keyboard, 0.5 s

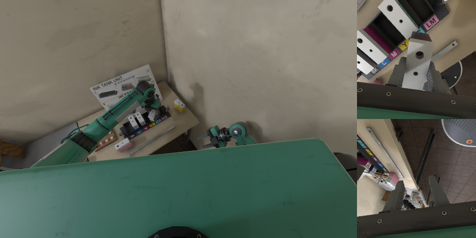R 131 643 211, -67 74 -3, 48 41 -77, 44. L -162 653 417, 0 100 1, 96 0 -28, 36. Base. Head -6 61. Camera 828, 0 87 49, 100 0 0

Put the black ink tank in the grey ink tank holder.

R> a1 L> a136 r16 s31 q32 x10
